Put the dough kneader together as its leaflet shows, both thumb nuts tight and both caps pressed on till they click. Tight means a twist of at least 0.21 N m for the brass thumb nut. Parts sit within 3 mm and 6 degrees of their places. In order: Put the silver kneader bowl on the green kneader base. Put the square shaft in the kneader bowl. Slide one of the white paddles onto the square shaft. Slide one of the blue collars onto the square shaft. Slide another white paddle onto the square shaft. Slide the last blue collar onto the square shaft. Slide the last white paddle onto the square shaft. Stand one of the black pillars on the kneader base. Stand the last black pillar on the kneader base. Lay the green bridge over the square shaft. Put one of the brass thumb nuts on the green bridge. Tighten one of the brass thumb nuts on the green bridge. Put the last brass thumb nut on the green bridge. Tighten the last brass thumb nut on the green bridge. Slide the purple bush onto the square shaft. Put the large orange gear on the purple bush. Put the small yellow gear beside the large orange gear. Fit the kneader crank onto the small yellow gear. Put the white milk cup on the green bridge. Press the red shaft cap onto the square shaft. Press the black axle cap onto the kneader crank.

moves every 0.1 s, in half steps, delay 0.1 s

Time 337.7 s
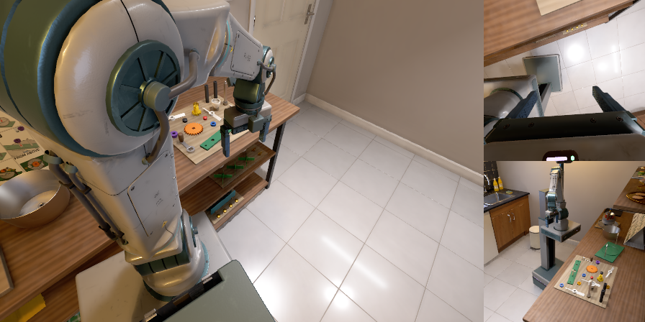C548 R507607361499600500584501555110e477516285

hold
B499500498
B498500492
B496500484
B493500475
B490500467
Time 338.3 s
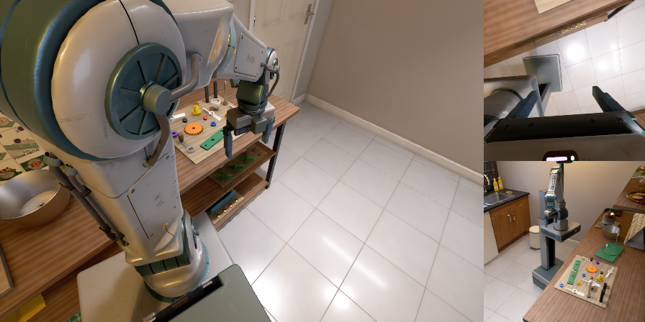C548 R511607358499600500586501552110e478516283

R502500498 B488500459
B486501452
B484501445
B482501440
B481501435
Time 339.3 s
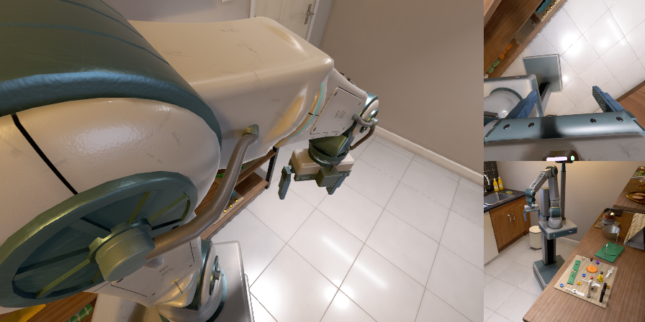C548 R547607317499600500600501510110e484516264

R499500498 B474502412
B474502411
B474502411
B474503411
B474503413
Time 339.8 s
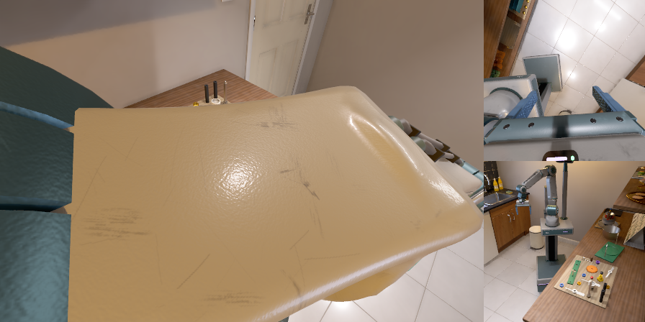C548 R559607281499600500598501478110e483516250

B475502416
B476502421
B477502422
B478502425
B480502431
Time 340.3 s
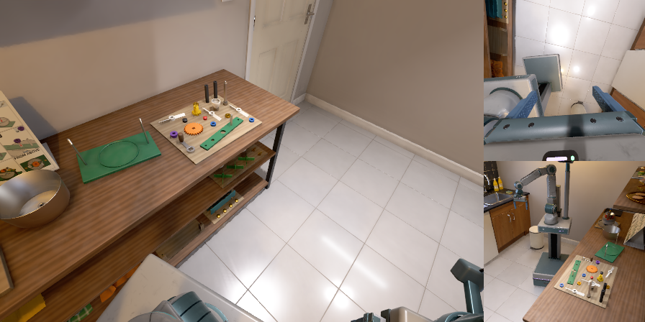C548 R560607245499600500587501451110e479516238

B481502437
B483502443
B485502450
B487501457
B489501464
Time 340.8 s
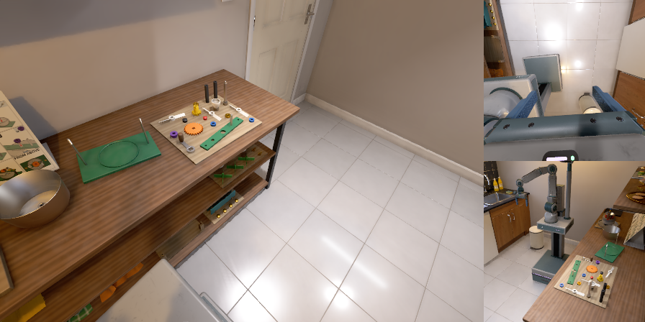C548 R555607222500600501576501435110e474516230

B492501471
R502500501 B494501479
R501500503 B496501487
R501500503
hold
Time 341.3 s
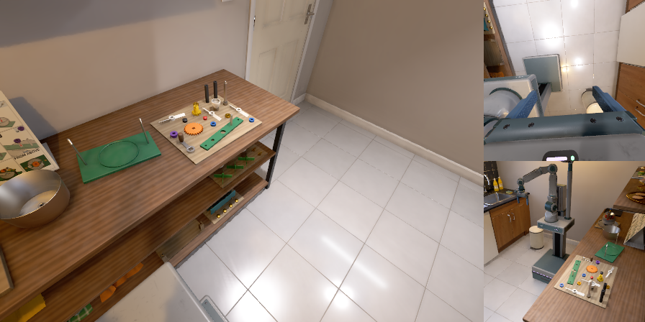C548 R552607214500600501571501430110e471516228

hold
hold
hold
B501500500
B506500500
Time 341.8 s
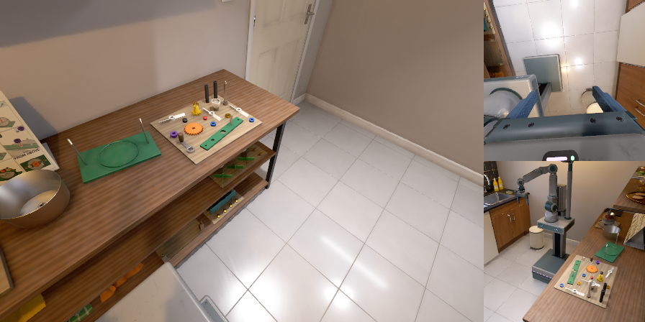C548 R552607214500600501571501430110e472516228

B516500500
B529500499
B540500495
B549499493
B557499494
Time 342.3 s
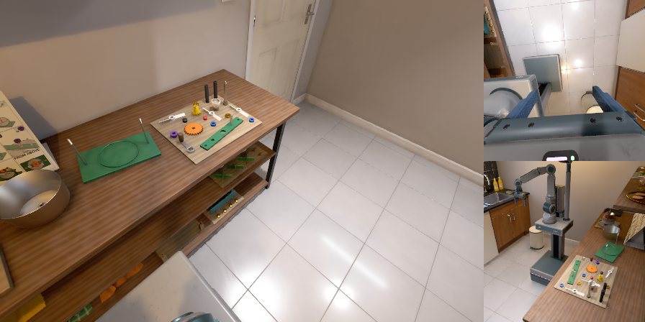C548 R563607226500600501572501430110e482516239

B564499496
B568499498
B570499498
B570499498
B569499499
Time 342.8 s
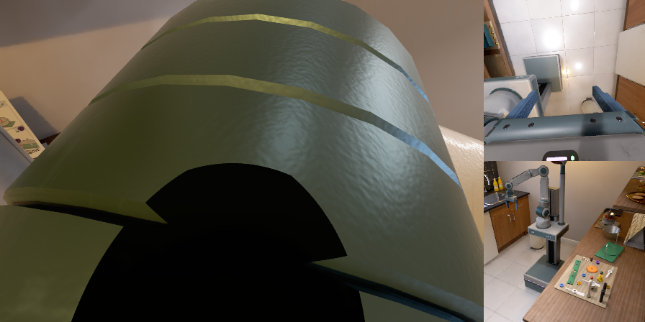C548 R587607250500600501571501430110e506516264

B565499499
B559499500
B551499501
B542499502
B531499502
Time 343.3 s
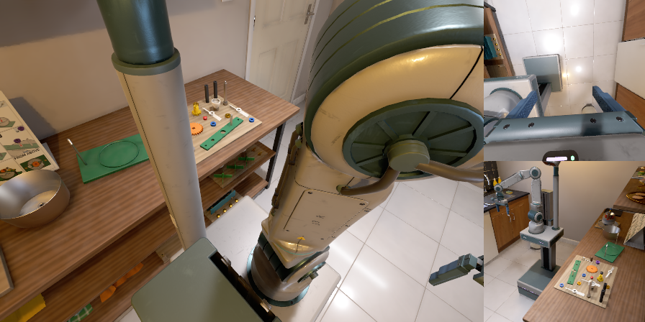C548 R608607271499600500571501430110e527516284

B520499502
B509499503
B502499506
B501499511
B503499517
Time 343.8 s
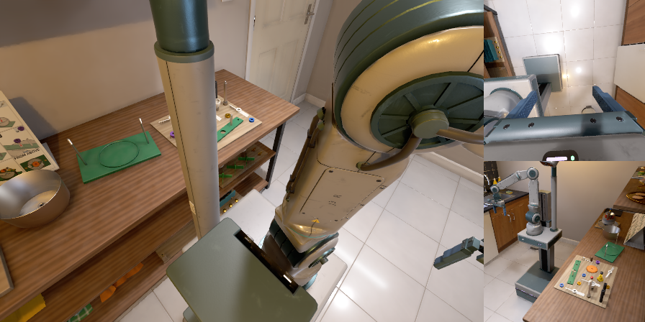C548 R611607275500600501572501431110e531516288

B506499525
R501500503 B508499532
B510499540
B511500546
B512500553
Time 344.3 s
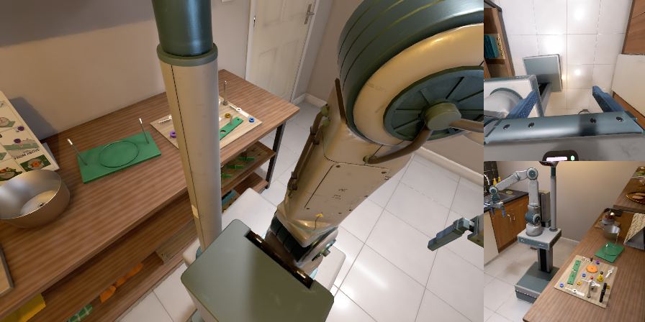C548 R615607288500600500579501439110e533516292

B514500558
B516500564
B517500570
B518501577
B519501581
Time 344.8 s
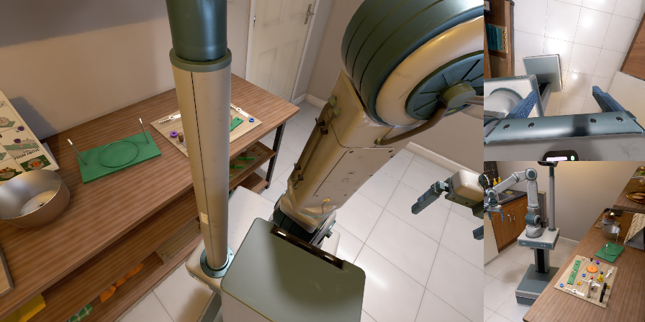C548 R618607313499600500591501458110e538516299

B520501585
R500500503 B520501588
B521501592
B522502594
B523502595
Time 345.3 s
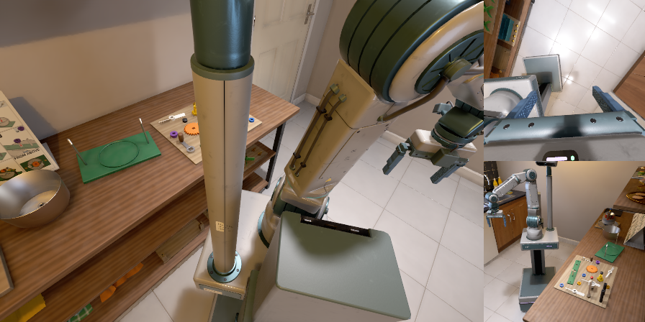C548 R614607347499600500599501486110e541516310

B523502596
B523502595
B522502596
B522502595
B522502593
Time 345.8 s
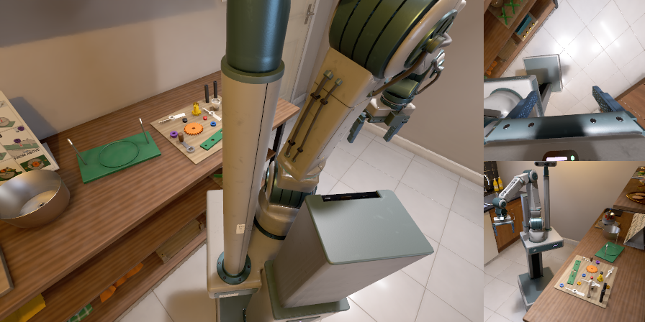C548 R598607380499600500598501519110e541516322

B522502590
B521502587
B520502584
B519502579
B518502575
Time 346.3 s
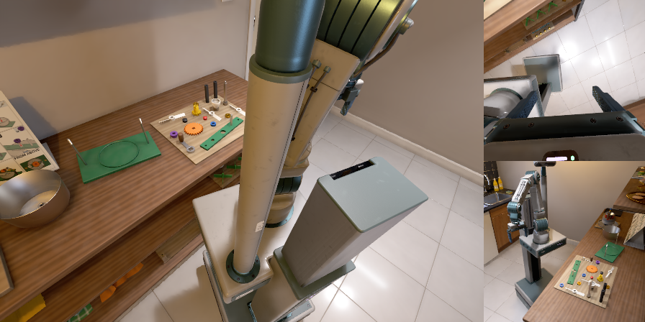C548 R574607405499600500589501547110e537516332

B517502569
B516502563
B514502557
B513501551
R502500499 B511501544
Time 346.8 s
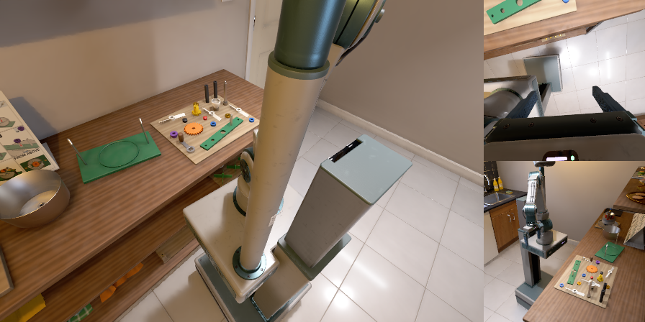C548 R553607419500600500576501565110e532516339

B510501537
B508501531
B506501524
B504501517
R503500499 B502501509
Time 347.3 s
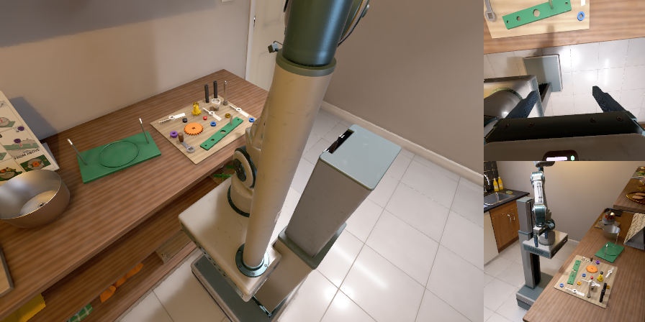C548 R542607423500600500569501572110e529516342

hold
hold
hold
hold
R498488499 B500500500
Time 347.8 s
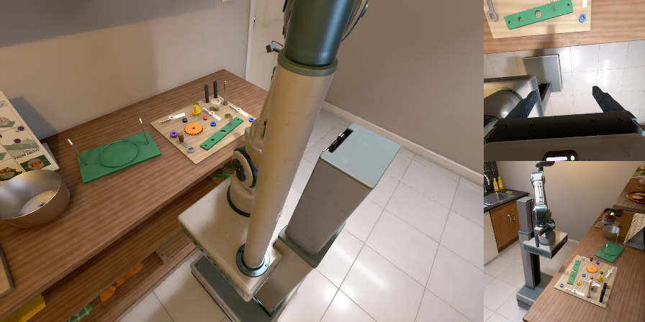C548 R541607423500600500569501573110e529516342

R488476497500500500497
R461480489500498500500
R430492481500494500496
R404506473500492500500
R393514470499492502495
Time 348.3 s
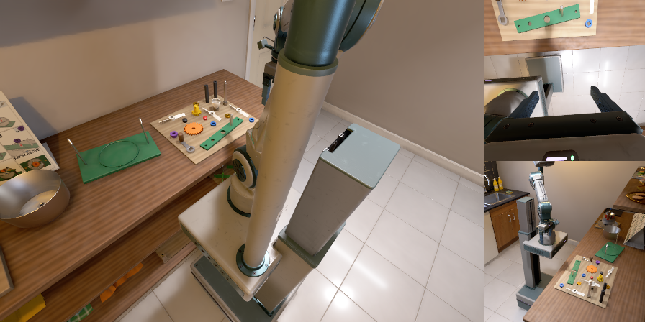C548 R529604420500600500566500575103e532517336

R389520468499492502500
R387520467499492502496
R387520467499492502500
R387518467499494502496
R386520469497494501500
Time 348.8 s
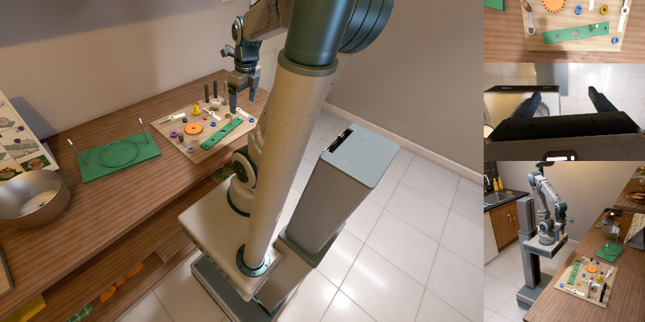C548 R501609411500600499561501579090e533517336

R387520467496492503496
R387520467498492504500
R387518467498492504496
R387518467499492502500
R385520468499492502496
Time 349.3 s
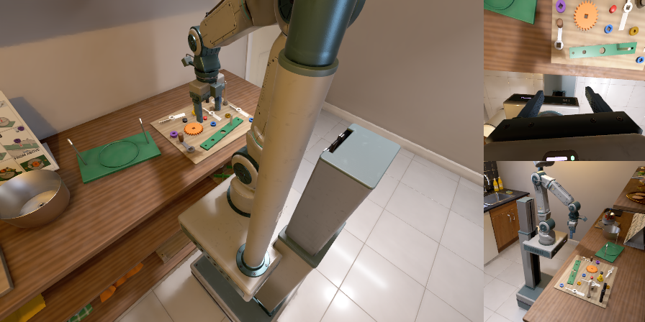C548 R473613402500600498556502583082e525516344

R386520469499492502500
R387520467498492504496
R386520469498492504500
R386520469499492502496
R385520468499492502500
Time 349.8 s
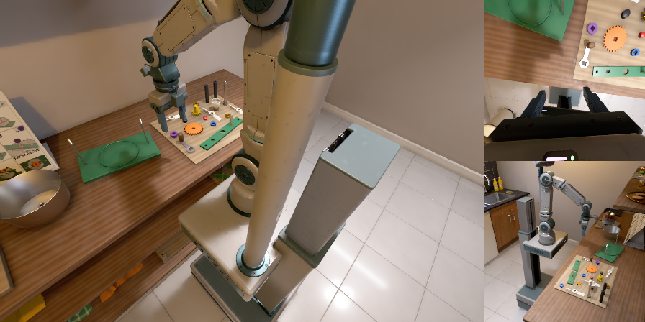C548 R444618394499600497550503587070e509515355

R385518467499492502495
R387518467499492502500
R389520468499492502496
R388520470498494504500
R387520467498494504496
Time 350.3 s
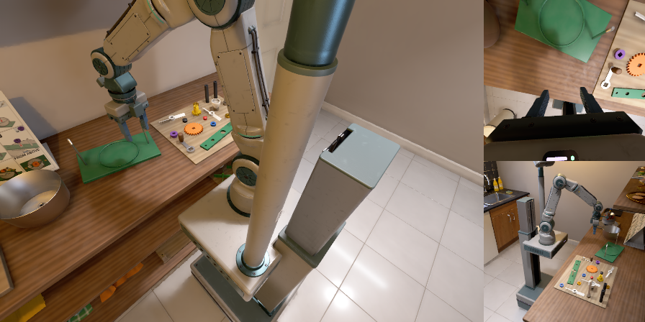C548 R416623385499600497544504590061e489520364

R387520467499492502500
R387520467499492502496
R388520470499492502500
R391518469499492502496
R389518468499492502500
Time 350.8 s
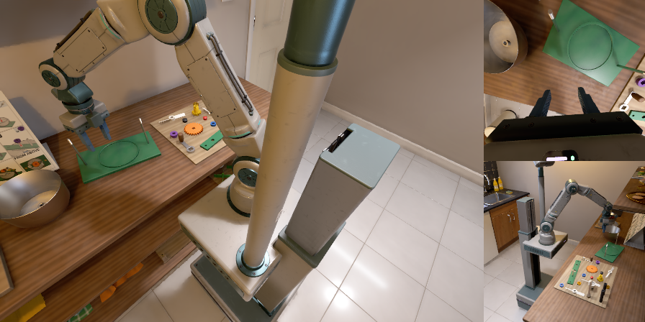C548 R387628376499600496538505593049e466531368

R389520468499494502496
R389520468499494502500
R391520469499492502497
R401518471499492502500
R414516476499494502500
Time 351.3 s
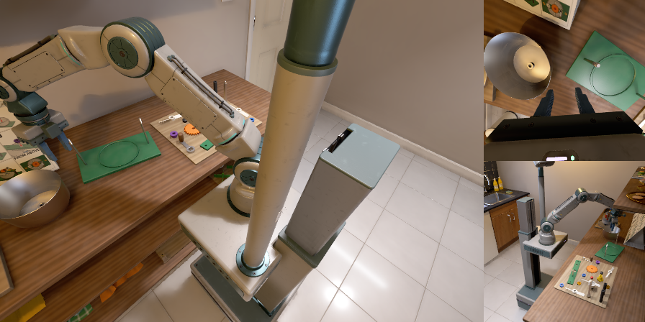C548 R360633368499600495531505595042e445550367

R436510481499496502500
R455506488
R477504493
R492502498502500501497
hold
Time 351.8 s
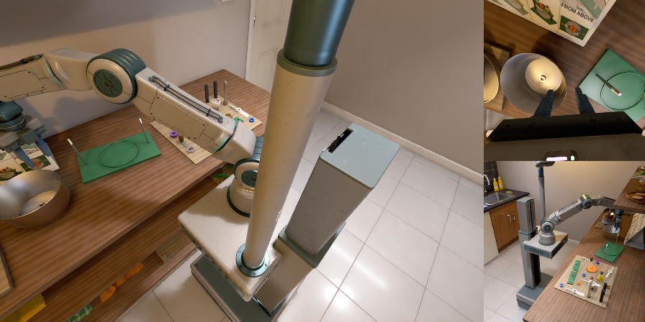C548 R349635365499600495530506595042e437561365

hold
hold
hold
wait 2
R503512499
R505528498497498501500
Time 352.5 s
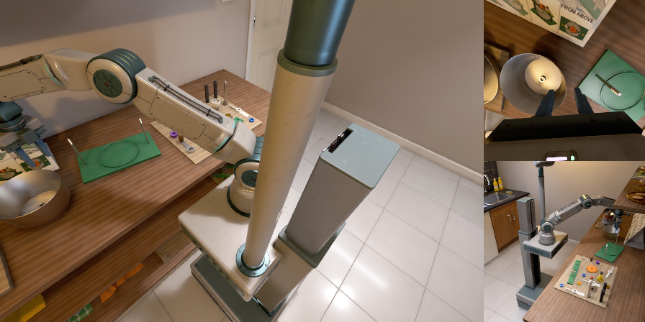C548 R349636365498600495530505595039e437560365

R508552497
R509568495
R506574496
R501566498
R500552500
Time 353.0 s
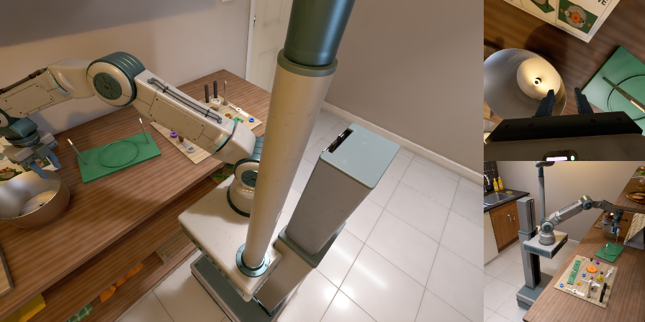C548 R351651364498600494529506596039e435564366

R500538500
R502520501
hold
hold
R500498500500500500461
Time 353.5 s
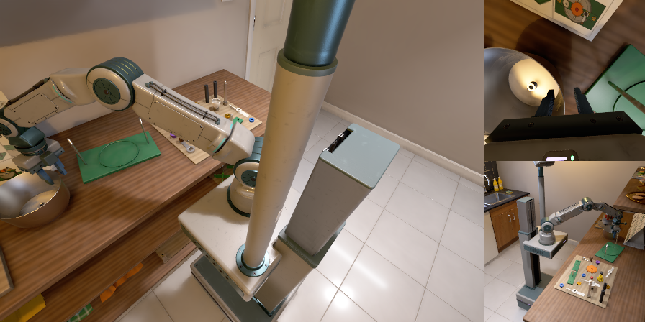C548 R351657364498600494529506596039e434566366

hold
hold
hold
R501502503
R501492503
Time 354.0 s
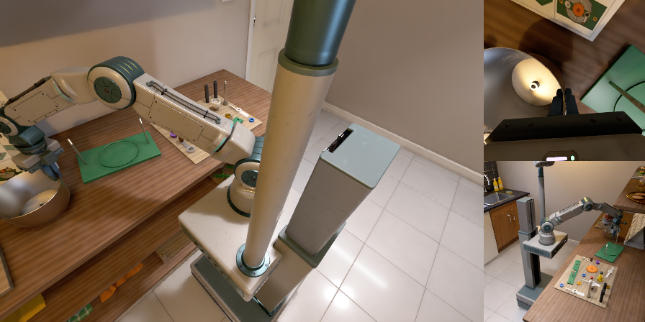C548 R351656363497600492528509595005e434565367

R505478504
R515456511
R532442517
R558454531495500502500
R577480543
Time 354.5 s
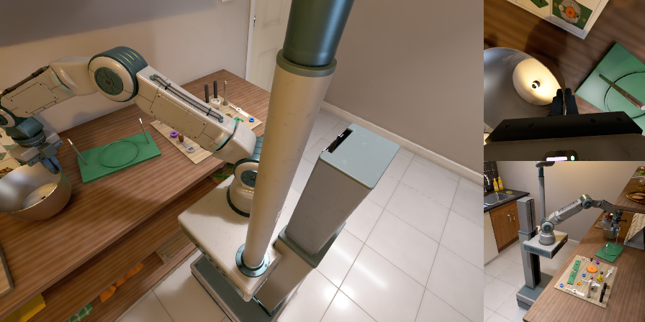C548 R357647367498600494529506596005e440556367

R582496547
R575498542
R556498531496498500500
R538498522
R528498520
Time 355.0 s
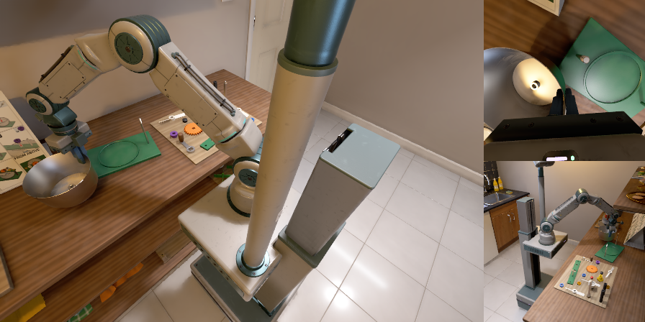C548 R374647377498600492528508596005e451545374

R534498522
R547496537497500501500
R558496547
R551496546
R537498535497500501500
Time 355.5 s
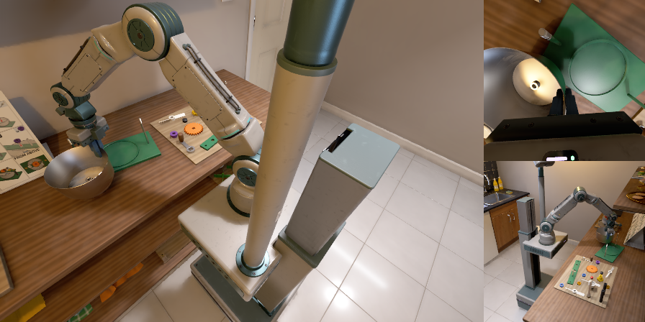C548 R385647387497600492528509596005e459540378

R526498525496500500500
R523498526
R528496544
R533498562497500501500
R528498564
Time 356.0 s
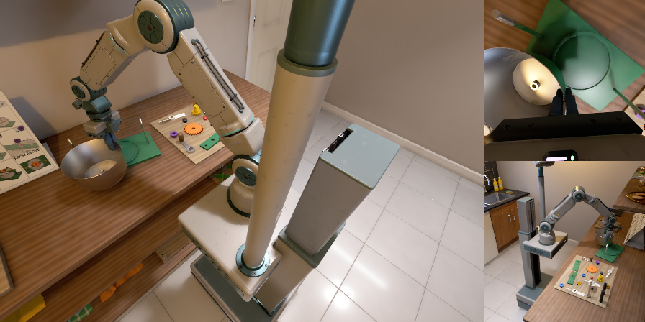C548 R392647397497600490528510596005e463538383

R519498553
R509498537497500501500
R505498533
R500496548
R495496568497500501500
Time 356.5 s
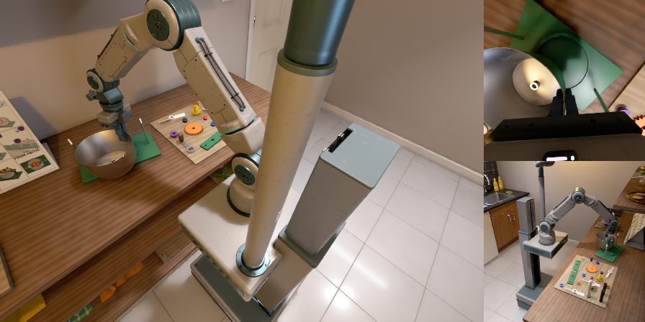C548 R394647409497599490527511596005e464540388

R486498582
R478500580496500503500
R478498561
R484498539497500501500
R492498516
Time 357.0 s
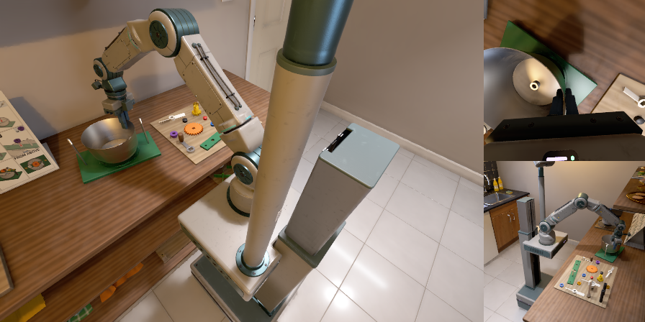C548 R390647426497599488527512595005e461548397

hold
hold
R501496498
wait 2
R499502497
R497508496499500502500
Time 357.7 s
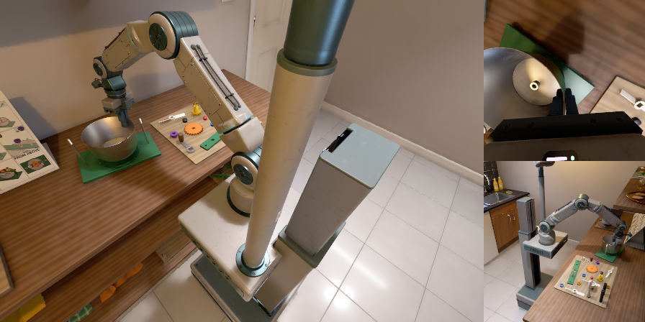C548 R389647426497599488527512595005e461549397

R498510495
R499510497
R499510497
R500512500499500502500
R501512498
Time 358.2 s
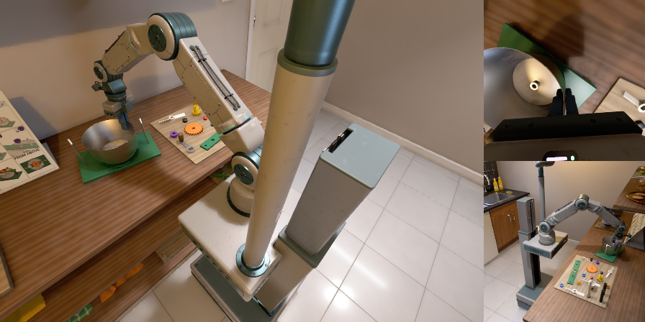C548 R389650425496599489527512596005e460550397

R503512499
R501508498
hold
hold
hold
